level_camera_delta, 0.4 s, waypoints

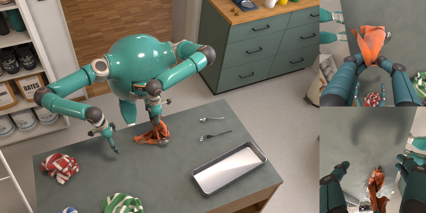R -230 1159 786, 24 97 9, -28 -2 96, 110, tips 0 -64 146, 12 63 147, -12 62 147. L -32 1089 851, -1 100 2, 32 2 -95, 0, tips 0 7 145, 12 -1 146, -12 -3 148. Base. Camera 2101, -1 76 66, 100 1 0

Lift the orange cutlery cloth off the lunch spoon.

R500499502500500500501t500500500i500500500m500500500 L498487502499500500500t500469479i500524484m500529481 B500500500
